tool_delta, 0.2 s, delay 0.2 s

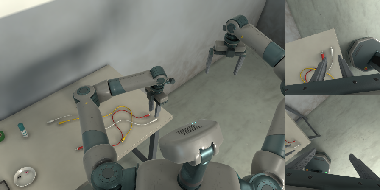R 411 829 953, 0 100 0, 100 0 -4, 128. L 91 1055 877, -1 100 -1, 56 0 -83, 40. Camera 1943, 2 73 69, 100 -3 0

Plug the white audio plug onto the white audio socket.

R500506500500500500500 L511501521500501501500
